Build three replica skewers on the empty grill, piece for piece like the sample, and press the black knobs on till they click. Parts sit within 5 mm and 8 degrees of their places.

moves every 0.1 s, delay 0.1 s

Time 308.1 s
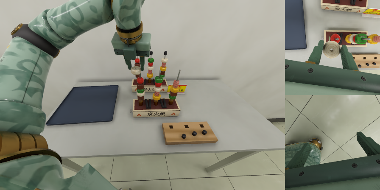C542 R626674231500600500586500450110e614580171 L497544340506592540599501484041e426518328 E530542

L556492496501493499500e557480497
L556497496500493499500
L555502498500494499500
L554507501500495499500
L547509503501496499500
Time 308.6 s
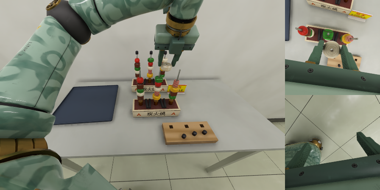C542 R626673231500600500586500450110e614580170 L526541338500592540600500498041e456508326 E530542

L534508505501497499500
L519506505
hold
L500501501500500500500
L499500500
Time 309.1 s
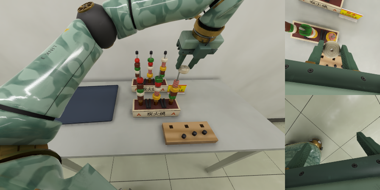C542 R626673231500600500586500450110e614580170 L542544340499591541600500503041e472510323 E530542

hold
hold
L500500509
L500500517
L500501519
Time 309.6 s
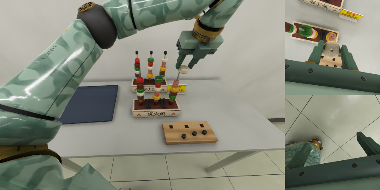C542 R626673231500600500586500450110e614580170 L542544341499591541600500503041e472510323 E530542

L500501516
L500502510
L499503504
L499506500
L500509499
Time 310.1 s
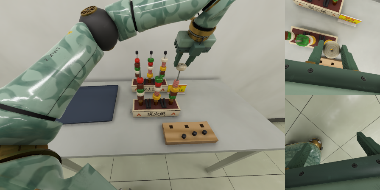C542 R626673231500600500586500450110e614580170 L542545348498591541600500503041e472512323 E530542

L500513500
L499516500
L499522499
L499527499
L500523500
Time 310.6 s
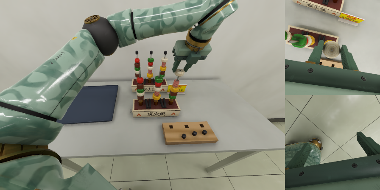C542 R626673231500600500586500450110e614580170 L542553348499591541600500503041e471517326 E530542

L500514500
L499506499
hold
hold
hold
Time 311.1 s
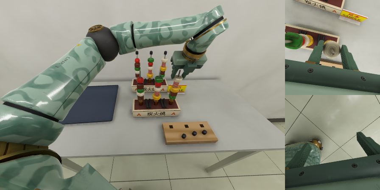C542 R626673231500600500586500450110e614580171 L542560348499591541600500503041e471521327 E530542

L499502500499500500515
hold
hold
hold
L500497495
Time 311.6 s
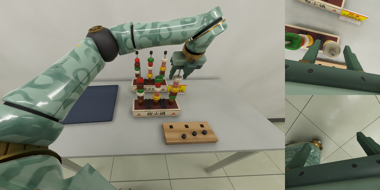C542 R626673231500600500586500450110e614580170 L542561348499591540600500503056e470521327 E530542

L500494487
L501491474500501500500
L502490461500503500500
L502495456500507501500
L503504460500513501500
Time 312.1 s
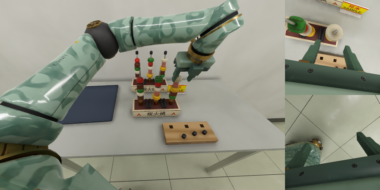C542 R626673231500600500586500450110e614580170 L543557336501591541600499500056e471518326 E530542

L504513469500517500500
L504520477500519500500
L504522482499520500500
L505523485499519500500
L505523487500519500500
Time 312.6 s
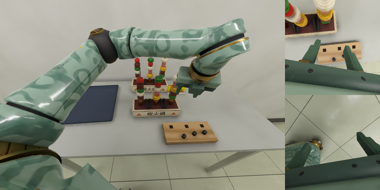C542 R626673231500600500586500450110e614580170 L545566322513591539595500468056e471522328 E530542

L504523487500519500500
L504522487499519499500
L504522488499519499500
L504522488500519500500
L504523487500519500500
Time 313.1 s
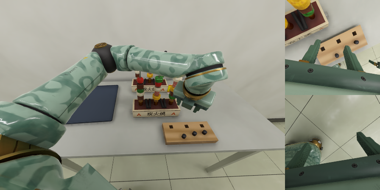C542 R626673231500600500586500450110e614580170 L547578315526591532578500438056e469532330 E530542

L504523485500519500500
L503523485500519500500
L503524483499520500500
L503525481499519500500
L503524481500516500500
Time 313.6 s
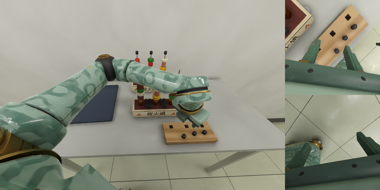C542 R626673231500600500586500450110e614580170 L549591307534592521552500414056e467541331 E530542

L502521483500513499500
L501513489500508499500
L500506495
L500501498500501500500
hold
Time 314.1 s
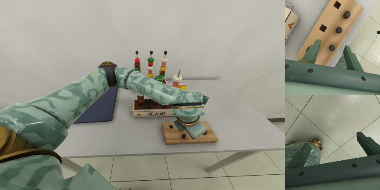C542 R626673231500600500586500450110e614580170 L550598301538591515537500407056e468548331 E530542

hold
hold
L500509499500500500482
L501518498
L501523498
L500521499
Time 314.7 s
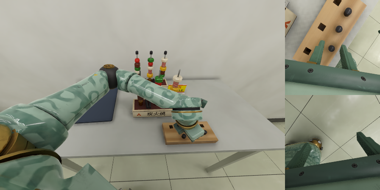C542 R626673231500600500586500450110e614580170 L551603301538591515537500407038e468550331 E530542

L499514499
hold
hold
hold
L500500500500500500462
hold
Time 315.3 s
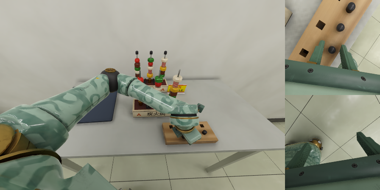C542 R626673231500600500586500450110e614580170 L551608300538591515537500407038e468554330 E530542

hold
hold
L500495499
L500487499
L499475502500497500500
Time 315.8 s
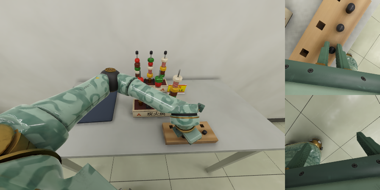C542 R626673231500600500586500450110e614580170 L551607300538591515537500407017e468554330 E530542

L498463506500491500500
L497458511500486500500
L496460515500483500500
L495465519500482501500
L496469521500482500500
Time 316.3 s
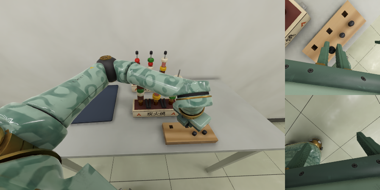C542 R626673231500600500586500450110e614580170 L549588306534591522556500417017e468542331 E530542

L495472521500482500500
L495473521501482500500
L495474521501482501500
L495475521500481501500
L495476521500481500500
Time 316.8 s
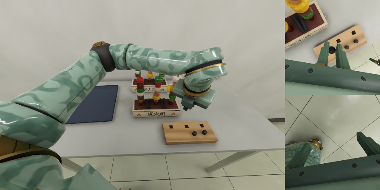C542 R626673231500600500586500450110e614580170 L547574317524591532580500440017e468531330 E530542

L495476521501482500500
L494475521501482500500
L494475522500482500500
L495474522500482500500
L495472523501482500500
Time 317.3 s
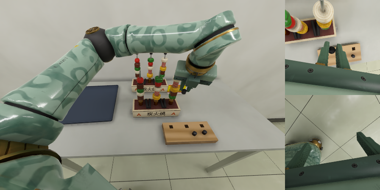C542 R626673231500600500586500450110e614580170 L544561329512592538595500470017e468522328 E530542

L496470523501482500500
L496467525500482500500
L496469522500485500500
L497476517501490500500
L498486510501494500500
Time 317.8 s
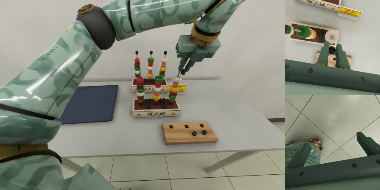C542 R626673231500600500586500450110e614580170 L542546341500592540600500499017e471511324 E530542

L499494505
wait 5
L499500499
hold
hold
hold
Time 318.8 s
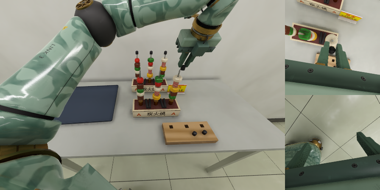C542 R626673231500600500586500450110e614580170 L542544343499591541600500503017e471509322 E530542

L499499505
L499500511
L499501513
L499502510
L499502506
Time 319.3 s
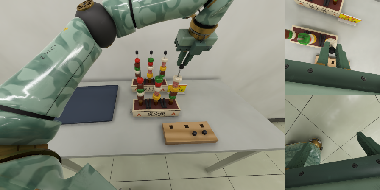C542 R626673231500600500586500450110e614580170 L542544347499591540600500503017e471509322 E530542

L499504502
L499505500e500508504
L500506500e500507503
L500506500e500505502
L499506500
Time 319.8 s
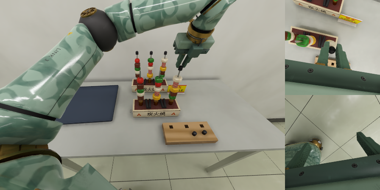C542 R626674231500600500586500450110e614580171 L542547348499591541600500503017e471512324 E530542

hold
hold
hold
L500500499
hold
L500503500
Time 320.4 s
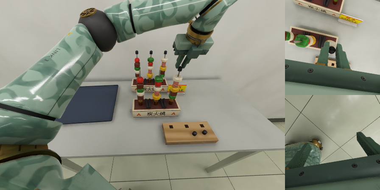C542 R626673231500600500586500450110e614580170 L541547348499591541600500503017e471512324 E530542

L500507500
L499510501
L499514502
L500515503
hold
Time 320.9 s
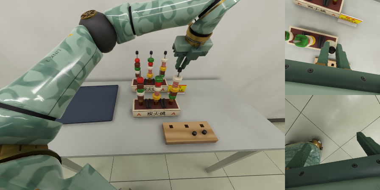C542 R626673231500600501586500450110e614580171 L542548349500591542600499503017e471514325 E530542

hold
hold
L499505501
L499498500
L500495500
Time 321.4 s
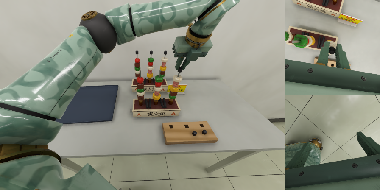C542 R626673231500600500586500450110e614580171 L542549348500591541600499503017e471514325 E530542

L499493499
L499494498
hold
hold
hold
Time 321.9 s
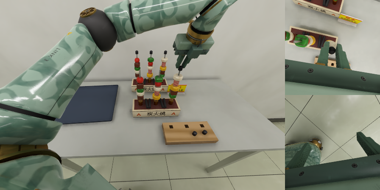C542 R626673231500600500586500450110e614579170 L542547348499591541600500503017e471512324 E530542

L499501499
L499503499
L499504499
L499503499
hold
hold
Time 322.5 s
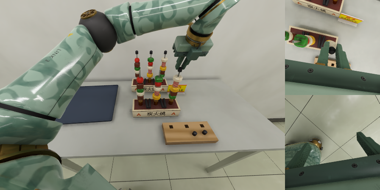C542 R626673231500600500586500450110e614580170 L542549348499591541600499503017e471513324 E530542

L499500500500500501521
hold
hold
hold
L500499498
L500496491
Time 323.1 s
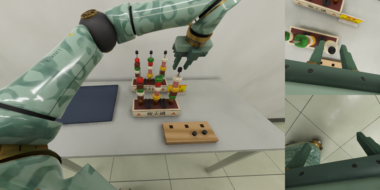C542 R626673231500600500586500450110e614580170 L541549348498591541600500503038e471513324 E530542

L500493481
L501493470
L502497463
L506510462
L511524464
